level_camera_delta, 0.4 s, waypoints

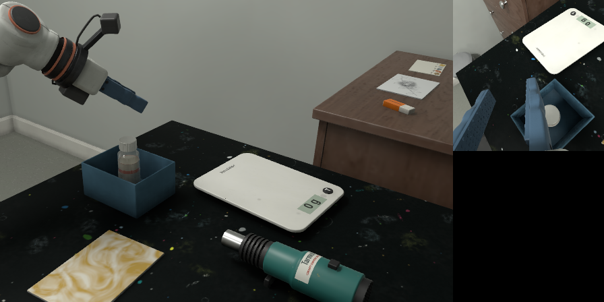R -131 281 726, 73 59 36, 49 -7 -87, 50. Camera 436, 2 44 90, 100 -5 0

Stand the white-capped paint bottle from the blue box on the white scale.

R471511484501551512500
